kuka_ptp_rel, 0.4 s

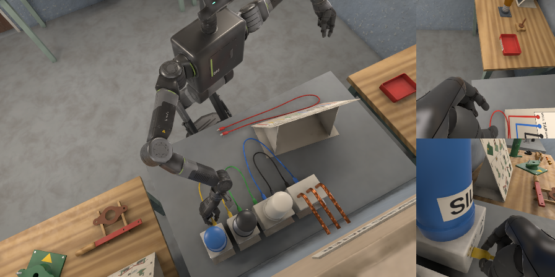R joints 89 53 -126 90 -133 77 -5, 494 -469 885, 48 -12 -87, -30 -95 -4, 1, tips 10 37 122, 15 62 125, 7 45 63, -10 42 56, -22 42 51. L joints 127 108 -86 134 -93 103 -56, 286 430 1205, 54 -46 -71, -13 -88 46, 16, tips 15 -25 124, 16 -69 126, 7 -43 74, -10 -40 66, -21 -39 59. Torso joints 369. Base. Camera 630 -528 2089, -34 24 -91, 67 74 -6

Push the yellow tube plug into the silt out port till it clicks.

R: PTP_REL {A1 0.20, A2 1.76, A3 -0.36, A4 2.28, A5 -1.13, A6 0.39, A7 0.75}
R: GRIP(0.0)
L: PTP_REL {A1 0.06, A2 0.10, A3 0.10, A4 0.09, A5 0.08, A6 0.09, A7 -0.01}
L: GRIP(16.1)
SET_base({forward 0.0, left 0.0, turn_left 0.05})
